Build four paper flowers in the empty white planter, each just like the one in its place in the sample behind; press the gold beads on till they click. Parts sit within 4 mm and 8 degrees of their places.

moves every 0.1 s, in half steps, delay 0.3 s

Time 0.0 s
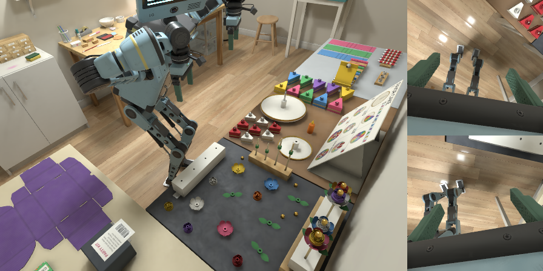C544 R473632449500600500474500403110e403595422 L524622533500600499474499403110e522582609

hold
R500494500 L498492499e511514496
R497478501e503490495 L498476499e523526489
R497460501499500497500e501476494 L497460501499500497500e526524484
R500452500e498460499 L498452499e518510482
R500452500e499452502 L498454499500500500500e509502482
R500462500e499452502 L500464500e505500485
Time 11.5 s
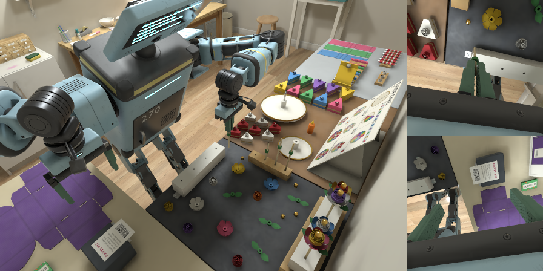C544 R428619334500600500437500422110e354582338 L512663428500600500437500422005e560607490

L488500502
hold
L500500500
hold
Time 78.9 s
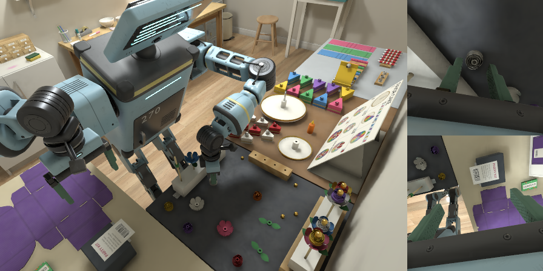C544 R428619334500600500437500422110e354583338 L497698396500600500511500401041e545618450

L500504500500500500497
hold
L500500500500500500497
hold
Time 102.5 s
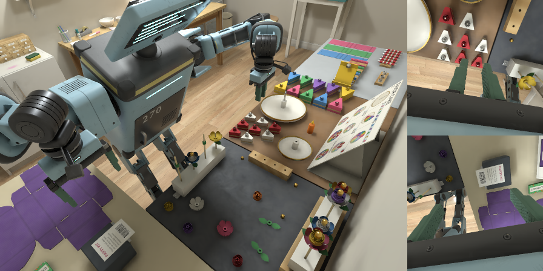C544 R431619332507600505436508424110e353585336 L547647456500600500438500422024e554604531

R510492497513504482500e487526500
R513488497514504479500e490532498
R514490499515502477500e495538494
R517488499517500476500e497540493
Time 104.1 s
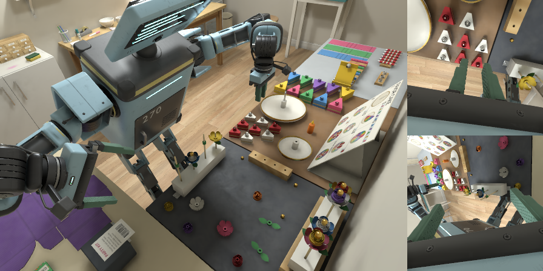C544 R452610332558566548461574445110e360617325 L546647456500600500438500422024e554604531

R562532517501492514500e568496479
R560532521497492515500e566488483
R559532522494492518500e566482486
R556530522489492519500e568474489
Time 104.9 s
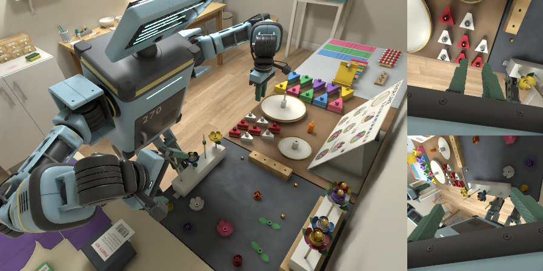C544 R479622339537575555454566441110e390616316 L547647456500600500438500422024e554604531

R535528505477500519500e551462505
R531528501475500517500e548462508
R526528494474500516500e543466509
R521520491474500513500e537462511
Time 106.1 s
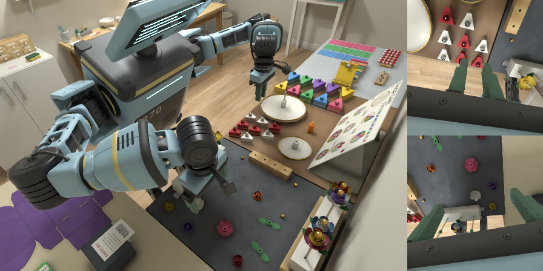C544 R497637338505599511439512421110e419593321 L547647456500600500438500422024e554604531

R502500493
R500502497498500501500
R502500499498500501500
R500500500
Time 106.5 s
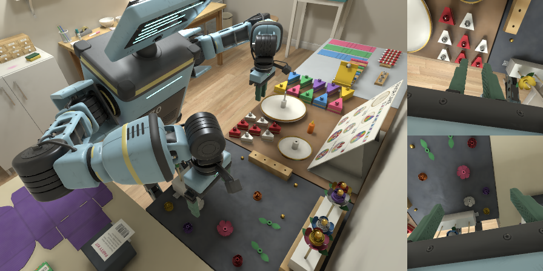C544 R498638335501600501438501422110e422590323 L547647456500600500438500422024e553604531

hold
hold
R505514496500500500460
R511534491500500500460
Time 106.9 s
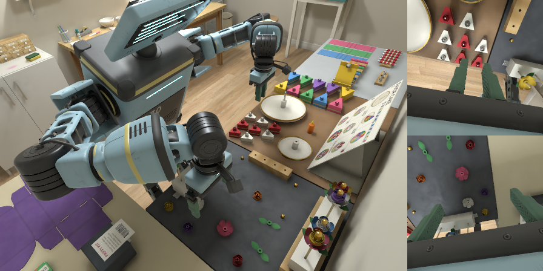C544 R498638335500600500438500422110e422590323 L547647456500600500438500422024e553604531

R520562484500500500460
R526582479500500500460
R530594476500500500472e524542498
R533598474e527542501
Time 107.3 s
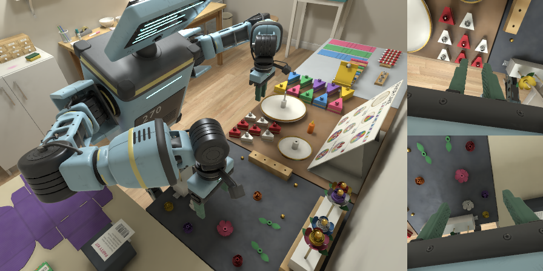C544 R500643333500600500438500422080e423592323 L547647456500600500438500422024e553604531

R533600474e532544505
R533598474
R534602475
R531600475
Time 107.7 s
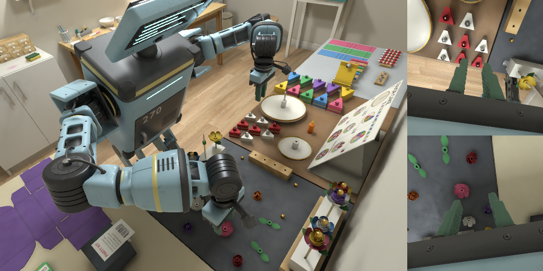C544 R506664328499600500438500422045e429601322 L547647456500600500438500422024e554604531

R528588477
R523572481500500497500
R516550487
R509530492
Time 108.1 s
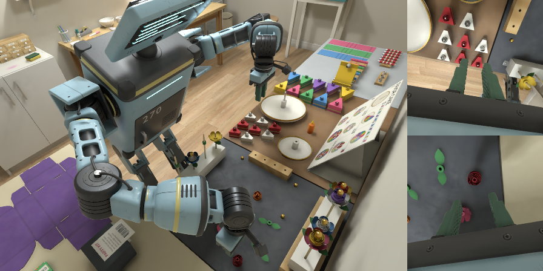C544 R513686323499600500438500422045e438613325 L547647456500600500438500422024e554604531

R505514496
hold
hold
hold
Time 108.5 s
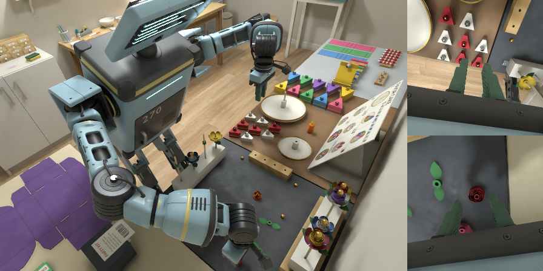C544 R516696320500600501438501422045e442620328 L547647456500600500438500422024e554604531

R498508501
R495518504500500500497
R493530503
R494534502500502500497
R496530501
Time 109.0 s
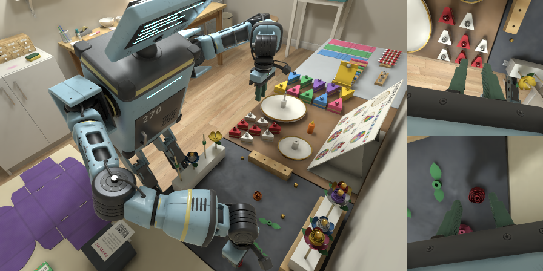C544 R516697320500600500438501422045e442621328 L547647456500600500438500422024e554604531

R498518501500500500497
R500510500
R500504500500500500497
hold
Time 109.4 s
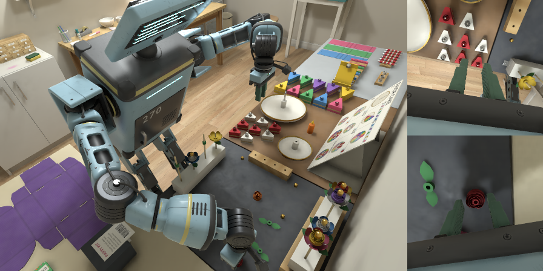C544 R515703321500600500437501422039e442624328 L547647456500600500438500422024e554604531

R500498500499500498497
hold
R500500500
hold
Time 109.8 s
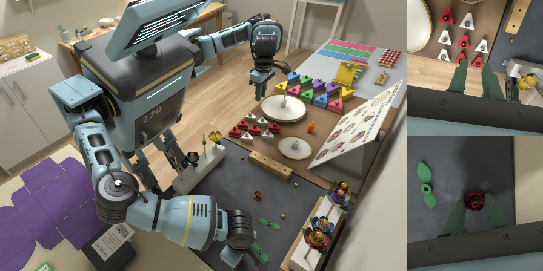C544 R515705321500600500437501422033e442625328 L547647456500600500438500422024e554604531

hold
R500486503
R499470508
R498456532
R493450562e494460492
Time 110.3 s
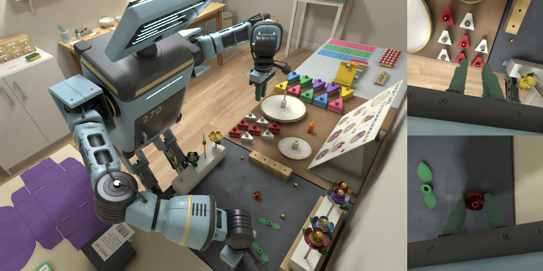C544 R515704321501600500437500422032e442624328 L547647456500600500438500422024e554604531

R492454583
R491462594
R491468600501500502500
R492468599
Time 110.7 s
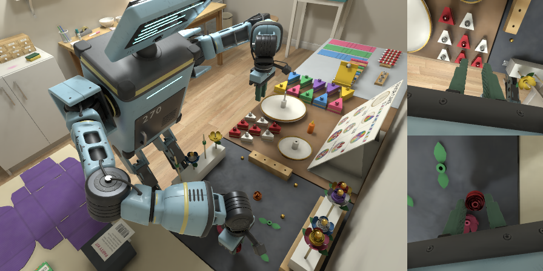C544 R514696328501600500437501422032e440618326 L547647456500600500438500422024e553604531

R491470600
R491468600
R491468600
R491470600e536474525
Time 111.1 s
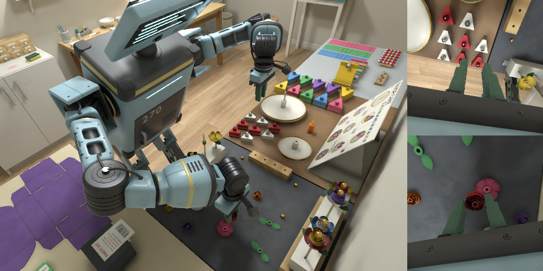C544 R512687352501600500437500422032e441613327 L547647456500600500438500422024e553604531

R492470599
R491470600
R491468600
R492470599
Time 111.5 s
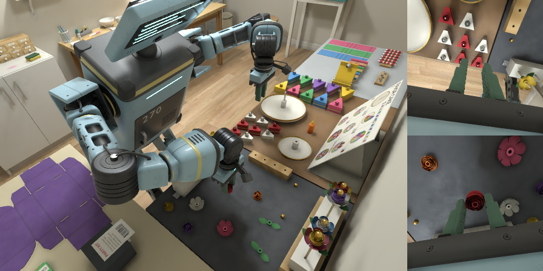C544 R510680374501600500437500422032e447608331 L547647456500600500438500422024e554604531

R492470599
R491470600
R491468600
R491470597
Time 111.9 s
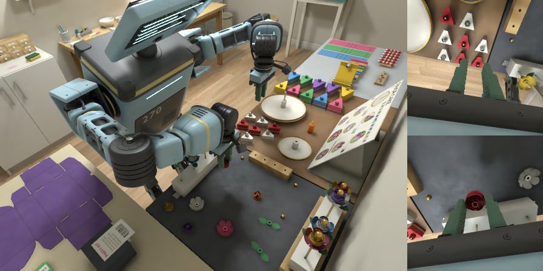C544 R508674394501600500437501422032e456603339 L547647456500600500438500422024e554604531

R492474586e538478560
R492478570
R493484549
R497490528
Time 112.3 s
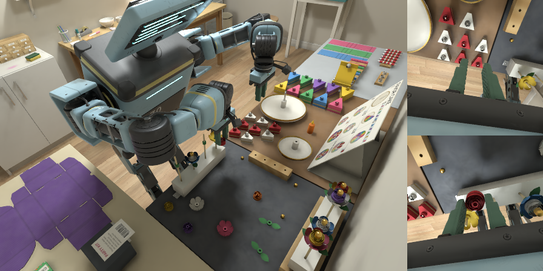C544 R506667418501600500437500422032e466599351 L547647456500600500438500422024e554604531

R500496513
hold
hold
hold
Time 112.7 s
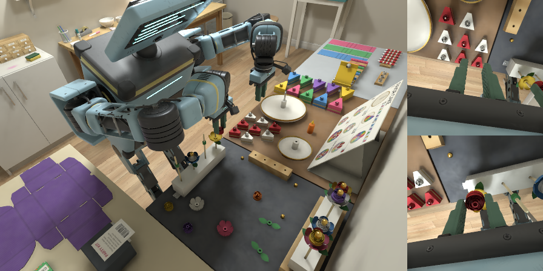C544 R505664428501600500437501422032e470596359 L547647456500600500438500422024e554604531

R491506508
R481512515
R478512518
R481510515
R491510508
